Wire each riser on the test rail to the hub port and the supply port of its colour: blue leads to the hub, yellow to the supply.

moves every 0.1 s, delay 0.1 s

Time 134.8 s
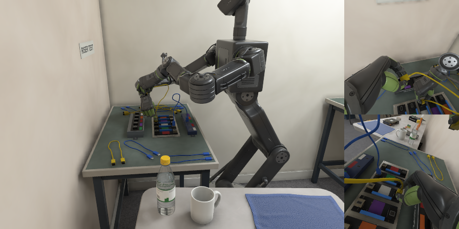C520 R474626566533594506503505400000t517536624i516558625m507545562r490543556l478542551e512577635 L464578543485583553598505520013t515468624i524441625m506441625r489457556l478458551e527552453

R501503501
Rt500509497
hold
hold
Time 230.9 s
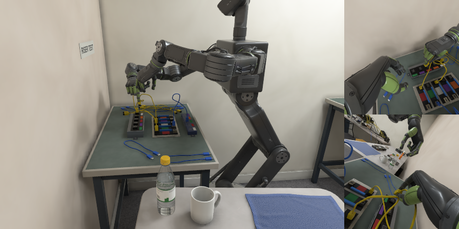C520 R450596556513596475512474404001t515536625i516558626m507545563r490542556l478542551e503567626 L470567517508590543598485513029t514475625i524432626m507432625r490460566l479461560e538530439

R487527518523503504500
R492522512517502504500
R496518507510501503500
R498517504504501501500
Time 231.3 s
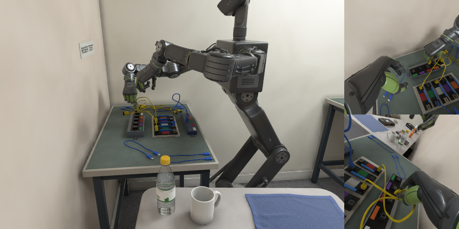C520 R445607563507600501509500400001t515536625i516558626m507545563r490542556l478542551e501564623 L470567517508590543598485513029t514475625i524432626m507432625r490460566l479461560e538530439

R500513503
R501507502
R501502501
hold
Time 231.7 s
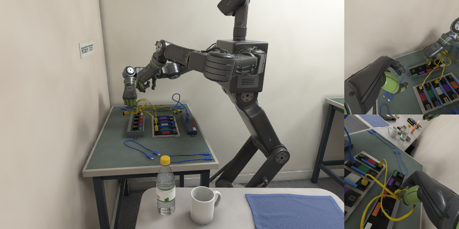C520 R445611564507600502509501400001t515536625i516558626m507545563r490542556l478542551e502565623 L470567517508590543598485513029t514475625i524432626m507432625r490460566l479461560e538530439

hold
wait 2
R502504501501500502500e499499501
R502510501502501503500
R502511501502501502500
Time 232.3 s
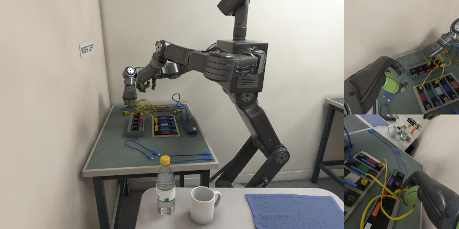C520 R445612564506600503509502400001t515536625i516558626m507545563r490542556l478542551e502566624 L470567517508590543598485513029t514475625i524432626m507432625r490460566l479461560e538530439

R502508501
R501505500
R501504500
R501504501
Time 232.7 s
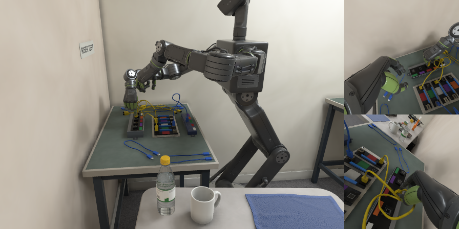C520 R445616564505600504508503400001t515536625i516558626m507545563r490542556l478542551e503567623 L470567517508590543598485513029t514475625i524432626m507432625r490460566l479461560e538530439

R502504501
R502504501
L501499501
hold
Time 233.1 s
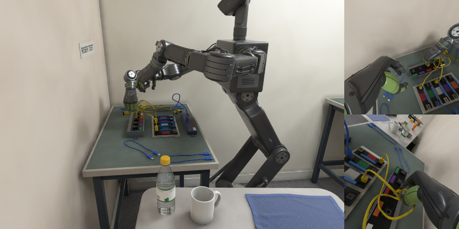C520 R445617564504600504508503400000t515536625i516558626m507545563r490542556l478542551e503567623 L470567517508590543598485513029t514475625i524432626m507432625r490460566l479461560e538530439

hold
R502502502500499500500
R502502502500497500500
R502502502500496500500
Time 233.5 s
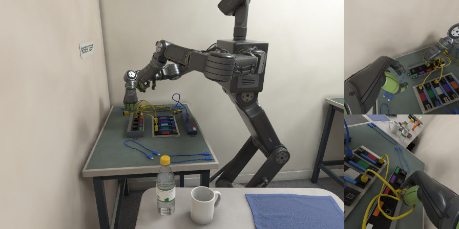C520 R445617564504600503509503400000t515536625i516558626m507545563r490542556l478542551e502567623 L470567517508590543598485513029t514475625i524432626m507432625r490460566l479461560e538530439

R501503502500496500500
R501503502501500500500
R502503502501504500500
R502503503500504500500
